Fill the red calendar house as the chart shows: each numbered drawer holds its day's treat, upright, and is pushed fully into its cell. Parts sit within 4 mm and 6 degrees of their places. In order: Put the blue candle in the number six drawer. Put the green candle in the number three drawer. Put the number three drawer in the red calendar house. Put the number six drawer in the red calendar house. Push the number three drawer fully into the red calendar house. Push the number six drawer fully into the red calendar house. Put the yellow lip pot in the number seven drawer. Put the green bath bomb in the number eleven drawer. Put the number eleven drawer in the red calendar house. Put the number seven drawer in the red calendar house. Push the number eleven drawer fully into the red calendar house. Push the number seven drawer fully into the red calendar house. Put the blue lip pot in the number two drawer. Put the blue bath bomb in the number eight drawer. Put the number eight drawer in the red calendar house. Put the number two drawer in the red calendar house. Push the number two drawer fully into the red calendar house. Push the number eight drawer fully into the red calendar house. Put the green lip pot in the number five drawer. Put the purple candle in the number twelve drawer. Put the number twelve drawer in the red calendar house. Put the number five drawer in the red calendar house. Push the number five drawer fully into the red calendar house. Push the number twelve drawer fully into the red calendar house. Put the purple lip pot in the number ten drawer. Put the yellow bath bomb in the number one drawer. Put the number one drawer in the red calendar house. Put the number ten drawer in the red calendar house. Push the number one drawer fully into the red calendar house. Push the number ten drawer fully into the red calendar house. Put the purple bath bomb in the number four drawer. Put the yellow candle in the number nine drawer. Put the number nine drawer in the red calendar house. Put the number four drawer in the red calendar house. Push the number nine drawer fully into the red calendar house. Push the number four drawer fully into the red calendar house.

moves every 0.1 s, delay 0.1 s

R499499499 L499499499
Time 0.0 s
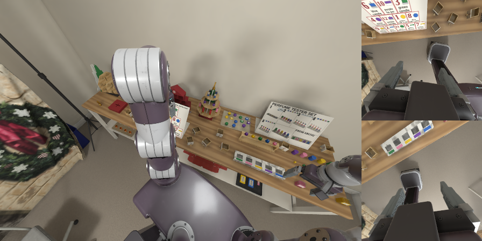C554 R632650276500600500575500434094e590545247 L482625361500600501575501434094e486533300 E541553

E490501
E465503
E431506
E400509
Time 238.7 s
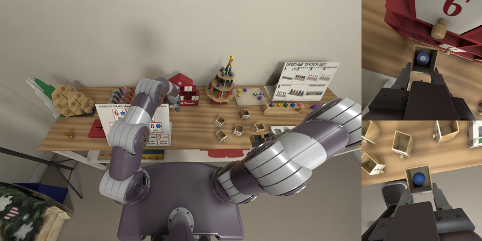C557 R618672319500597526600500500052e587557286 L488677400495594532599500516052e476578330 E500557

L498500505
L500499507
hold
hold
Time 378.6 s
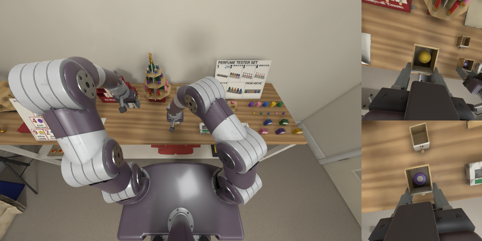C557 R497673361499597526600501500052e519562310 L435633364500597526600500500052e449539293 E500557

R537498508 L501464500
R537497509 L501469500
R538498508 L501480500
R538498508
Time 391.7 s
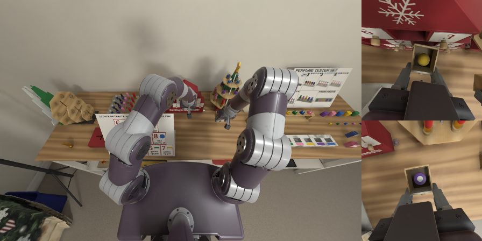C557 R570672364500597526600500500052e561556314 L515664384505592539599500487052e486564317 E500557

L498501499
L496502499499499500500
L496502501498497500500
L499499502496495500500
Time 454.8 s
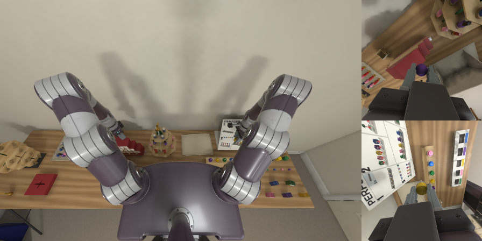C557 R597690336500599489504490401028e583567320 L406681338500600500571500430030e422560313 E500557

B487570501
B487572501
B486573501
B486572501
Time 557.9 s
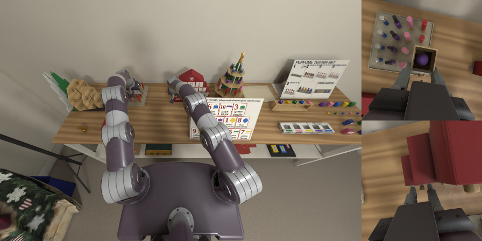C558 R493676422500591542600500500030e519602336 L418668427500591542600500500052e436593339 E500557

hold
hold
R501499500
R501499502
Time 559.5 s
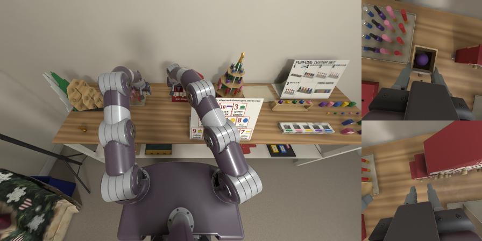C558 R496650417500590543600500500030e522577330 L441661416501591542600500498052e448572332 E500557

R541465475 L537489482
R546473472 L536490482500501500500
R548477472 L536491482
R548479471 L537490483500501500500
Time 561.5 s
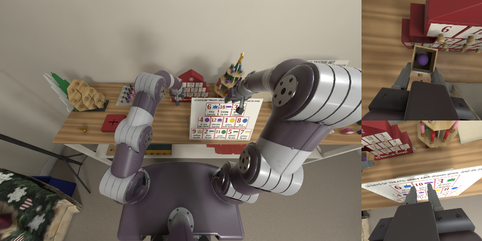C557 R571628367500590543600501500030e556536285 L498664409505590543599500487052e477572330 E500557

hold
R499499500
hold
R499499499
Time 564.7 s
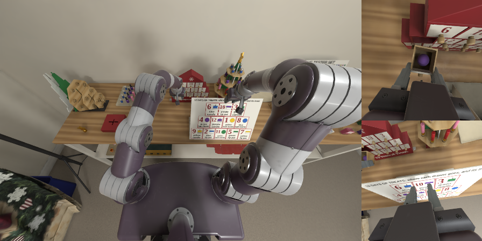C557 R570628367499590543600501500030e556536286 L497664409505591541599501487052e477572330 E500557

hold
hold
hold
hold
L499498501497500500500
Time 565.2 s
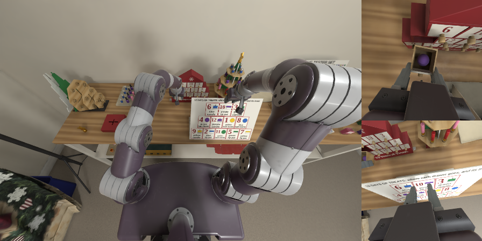C557 R570628367499590543600501500030e556536286 L497664409505591541599500486052e477572330 E500557

L499496502494500501500
L499495503493500501500
L500496504494500501500
L500498505496500501500
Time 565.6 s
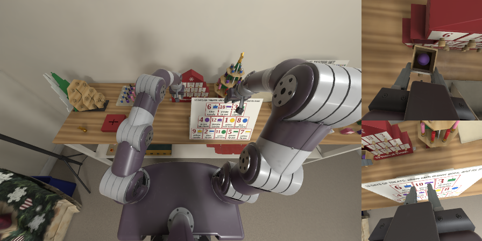C557 R571628367499590543600501500030e556536286 L497663410504594533599500487052e477575332 E500557

L500498507
hold
L499498501
L498497500
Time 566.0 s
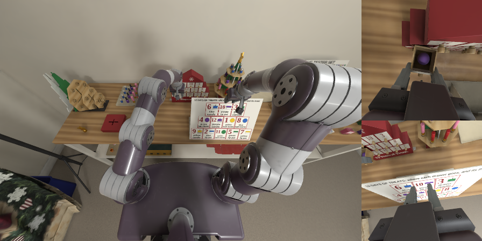C557 R570628367499590543600501500030e556536286 L497662412504595531599501487052e477579334 E500557

L496496500501499500500
L497496501503497499500
L499498501504495499500
L502499503506493499500
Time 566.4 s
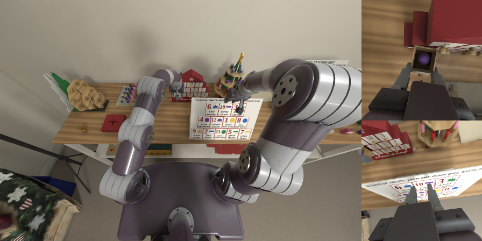C557 R570628367499590543600501500030e556536286 L496662413503594533599500489052e477578333 E500557

L503500505508492500500
L504501507507494500500
L503501508505496500500
hold
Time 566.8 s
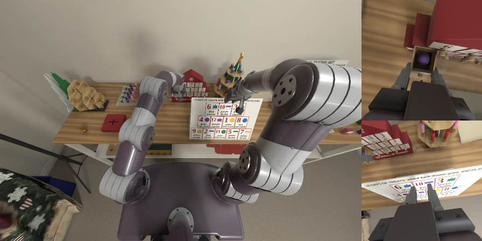C557 R570628367499590543600501500030e555536286 L498663415500592540600500500052e479578333 E500557

L500499501502499500500
hold
L500498498
L500498498
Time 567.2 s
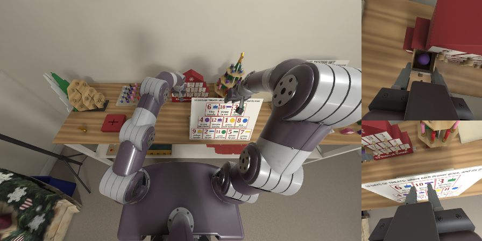C557 R570628367499590543600501500030e556536285 L498663416499591542600500501052e479578333 E500557

L500498494
L500498489
L499498487500501500500
L499498487499502500500
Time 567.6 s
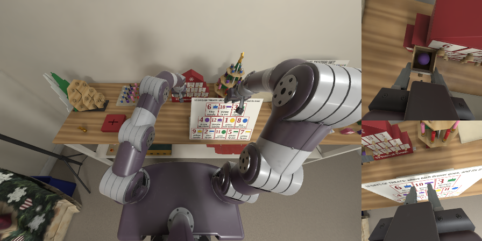C557 R571628367499590543600501500030e556536285 L499663413500590543600500501052e480577332 E500557

L496497488499508500500
L494497489499513500500
L495497493500510500500
L497498496500504500500
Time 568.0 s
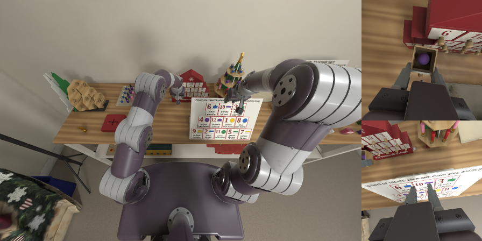C557 R570628367499590543600501500030e556536286 L497662409505591541599501488052e478572330 E500557

hold
hold
hold
hold
L499500499503500499500
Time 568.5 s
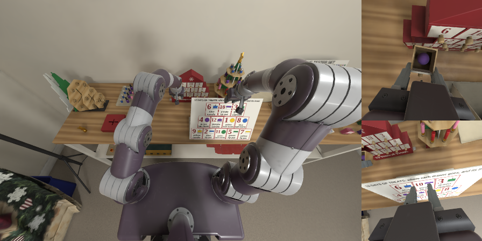C557 R570628367499590543600501500030e556536286 L497662409505591541599501487052e477571329 E500557

L499500499506500499500
L499500498507500499500
L499500497507500499500
L499501498507500499500
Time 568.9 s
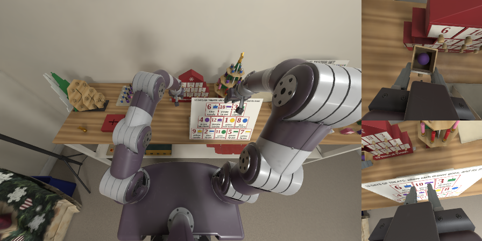C557 R571628367499590543600501500030e556536286 L497663409506588547599500487052e477570328 E500557

L499501498507500499500
L499500499508500499500
L500500498507500498500
L500499497
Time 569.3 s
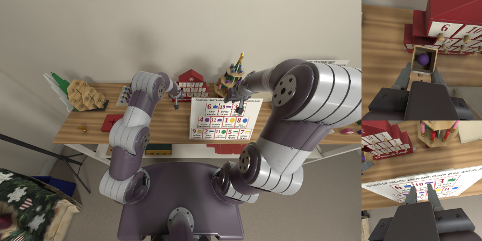C557 R571628367499590543600501500030e556536286 L497663408507583556599501487052e477569327 E500557

hold
L499498501497500501500
L499498501495500501500
L499499499493500501500
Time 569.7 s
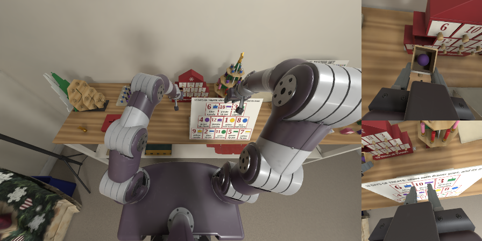C557 R571628367499590543600501500030e556536286 L497663409508581558599500486052e477569327 E500557

L500498499493500501500
L500497499493500501500
L500497499493500501500
L500497500493500501500
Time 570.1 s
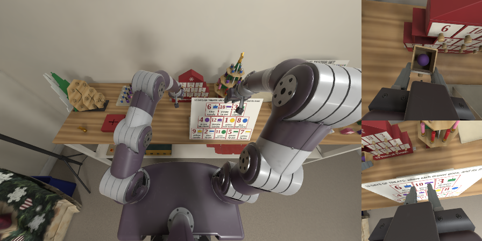C557 R571628367499590543600501500030e556536286 L497663409506587549599500487052e477569328 E500557

L500498500494500501500
L500498500
L500498499499500500500
hold
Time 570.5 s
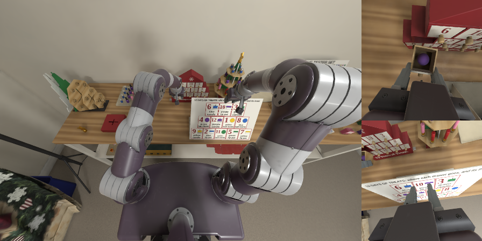C557 R570628367499590543600501500030e556536286 L497662409505591542599500487052e477571329 E500557

L499499499
hold
hold
hold
L499492498
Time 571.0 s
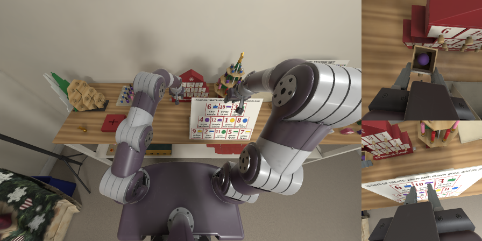C557 R571628367499590543600501500030e556536286 L497662409505591541599500487052e477571330 E500557

L499485497
L499481497
L500481497
L500482497
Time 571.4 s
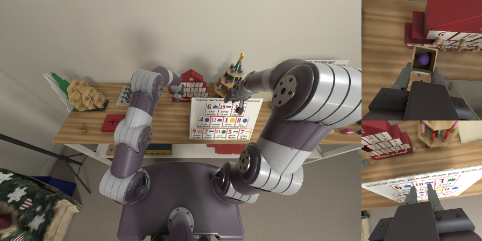C557 R571628367499590543600501500030e556536286 L497657408505591542599500486052e476568328 E500557

L499482497
L499482497
L499482497
L499482497
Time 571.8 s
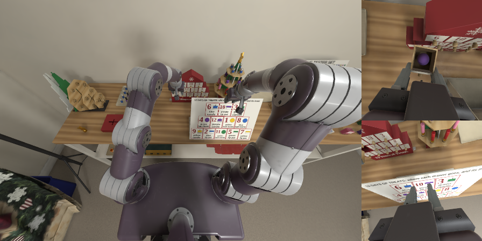C557 R571628367499590543600501500030e556536286 L497650407505591541599500487052e476564325 E500557

L499482497
L499482497
L499481497
L499482497
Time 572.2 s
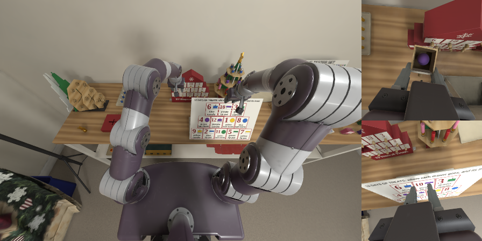C557 R571628367499590543600501500030e556536286 L497642406505591541599500487052e475560323 E500557

L500483497
L500489498
hold
L499500499503500499500
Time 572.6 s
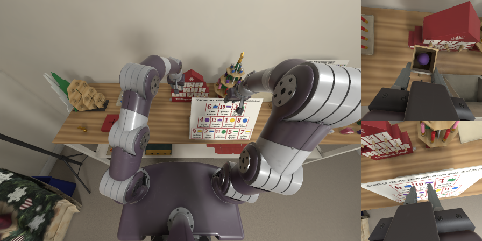C557 R571628367499590543600501500030e556536286 L497637406505591541599500487052e474558321 E500557

L499501498506500498500
L498500497508500498500
L498500497508500499500
L499500498508500499500
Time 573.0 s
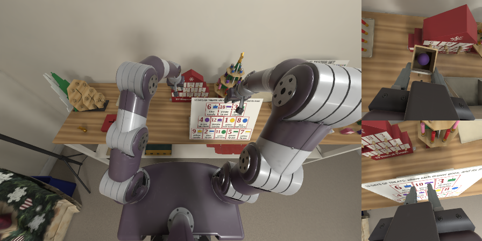C557 R571628367499590543600501500030e556536286 L497638406507588547599499487052e474556319 E500557

L499501498507500499500
L499501498507500499500
L500500498507500498500
L500500497
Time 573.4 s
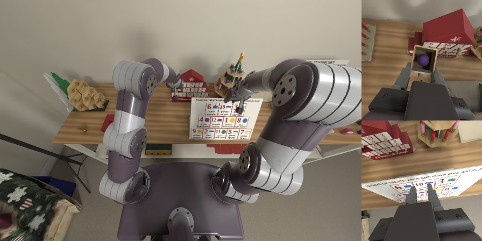C557 R571628367499590543600501500030e556536286 L497638405508581558599499486052e474554317 E500557

L500499498
L499498500498500501500
L499498501495500501500
L499498500493500501500
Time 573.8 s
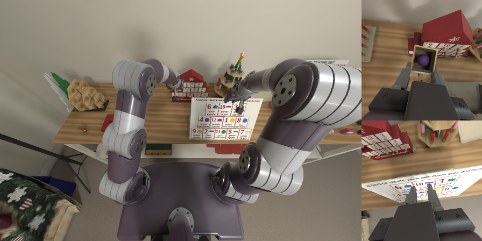C557 R571628367499590543600501500030e556536286 L497638405508581558599499486052e473553316 E500557

L500497500492500501500
L500497500493500502500
L500497500493500502500
L500497500493500501500
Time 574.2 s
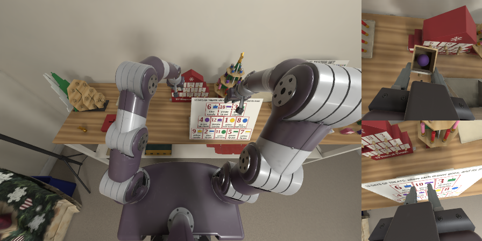C557 R571628367499590543600501500030e556536286 L497638406507587549599500486052e474555318 E500557

L500497499493500501500
hold
L499499499
L499499499500500500500
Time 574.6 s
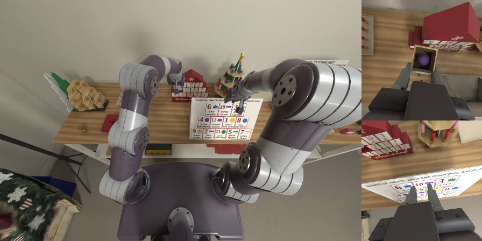C557 R571628367499590543600501500030e556536286 L497637406506591542599500486052e474558320 E500557

hold
hold
L499500499503500499500
L499501498506500498500
L499501498508500498500
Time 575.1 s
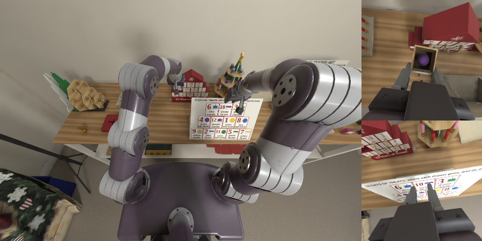C557 R570628367499590543600501500030e556536286 L497637406506590544599500486052e474557320 E500557

L499501498508500498500
L499501498508500498500
L499501498508500498500
L498500498508500498500
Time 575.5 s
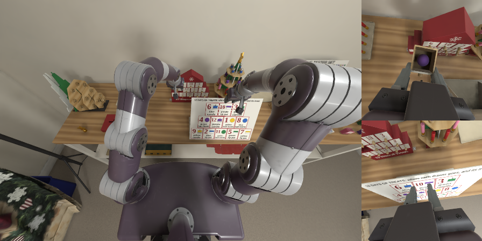C557 R571628367499590543600501500030e556536286 L497638406509584554599499486052e473554318 E500557

L499500497507500498500
hold
hold
L499498500498500501500
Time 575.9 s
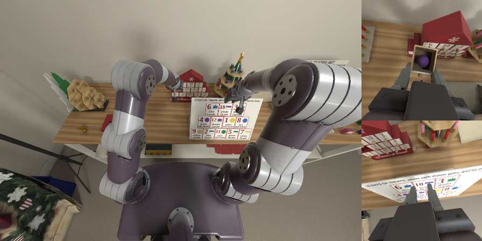C557 R571628367499590543600501500030e556536286 L497639405510579560599497486052e473553316 E500557

L500498500495500502500
L500498500493500502500
L500498500492500502500
L500497500492500502500
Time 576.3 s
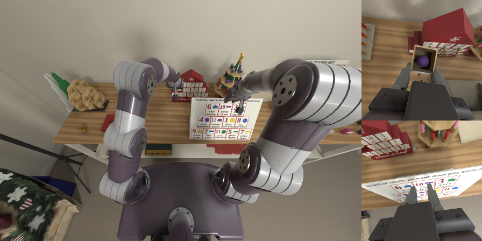C557 R571628367499590543600501500030e556536286 L497638405508584554599499486052e473554317 E500557

L500497500492500501500
L500497500492500501500
L500497500493500502500
hold
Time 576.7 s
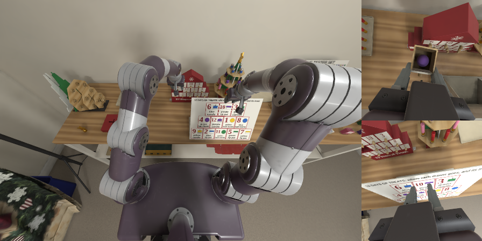C557 R571628367499590543600501500030e556536286 L497638406506590543599499487052e474557320 E500557

hold
L499499498500500500500
hold
hold
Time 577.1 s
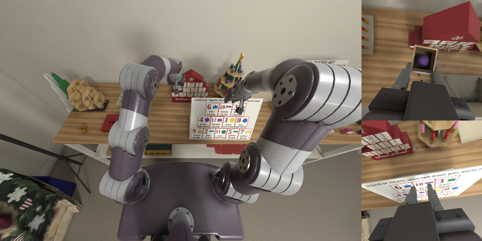C557 R570628367499590543600501500030e556536286 L497637406505591541599500487052e474558321 E500557

hold
L499508500
L499517500
L499522499
L500521499
